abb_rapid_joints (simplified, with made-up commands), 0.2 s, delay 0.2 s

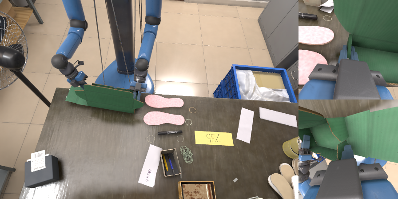R joints 1 -4 106 29 -92 6, 452 -116 52, 18 48 -86, -1 -87 -49, 0. L joints -8 -18 102 -3 -22 9, 511 161 41, 88 -10 -47, -7 -99 8, 12. Torso joints 659. Base. Camera 980 226 973, -47 1 -88, -6 100 5
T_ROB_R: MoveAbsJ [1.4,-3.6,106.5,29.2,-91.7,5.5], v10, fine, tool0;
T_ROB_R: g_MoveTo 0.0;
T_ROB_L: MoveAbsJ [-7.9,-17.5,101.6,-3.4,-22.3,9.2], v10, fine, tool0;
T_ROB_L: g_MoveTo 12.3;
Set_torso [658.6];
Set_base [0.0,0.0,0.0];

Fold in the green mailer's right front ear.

T_ROB_R: MoveAbsJ [-5.3,6.3,96.7,27.7,-104.8,11.3], v200, fine, tool0;
T_ROB_L: MoveAbsJ [-7.7,-17.6,101.0,-2.6,-21.1,8.2], v20, fine, tool0;
T_ROB_L: g_MoveTo 7.2;
Set_base [0.0,0.1,0.0];
